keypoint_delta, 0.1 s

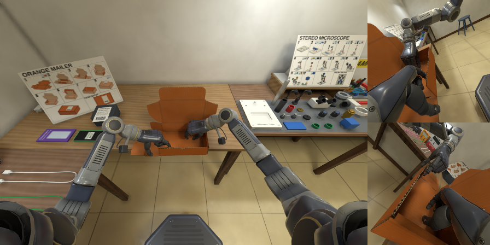R 38 579 410, -20 97 15, -98 -20 -2, 8, tips 15 31 124, 16 65 125, 6 43 75, -10 40 66, -22 39 60. L -112 556 321, 22 97 -11, -94 18 -30, 52, tips 15 -2 124, 14 -93 125, 6 -43 74, -10 -40 66, -22 -39 59. Base. Head 0 48. Camera 1361, 0 74 67, 100 0 0

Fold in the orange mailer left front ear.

R499515501510503498487498497t501488502i500500500m500500500r500500500l500500500 L478497513490505524500501520t500500500i501499500m500500500r500500500l500500500 B500500500 E501500
